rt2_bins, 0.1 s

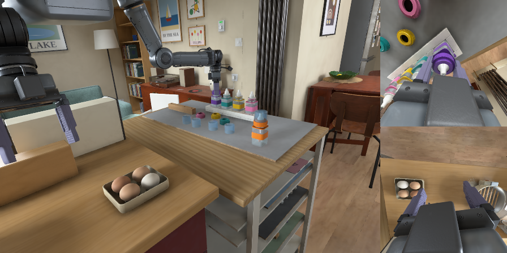R 386 -341 279, 33 -9 -94, -2 -100 9, 94. L 215 699 128, 0 0 -100, -49 87 0, 52. Base. Camera 805 -491 436, -52 77 -37, 84 53 -7

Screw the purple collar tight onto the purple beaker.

0 128 128 128 128 128 128 0 128 128 128 128 128 85 130 128 128 128
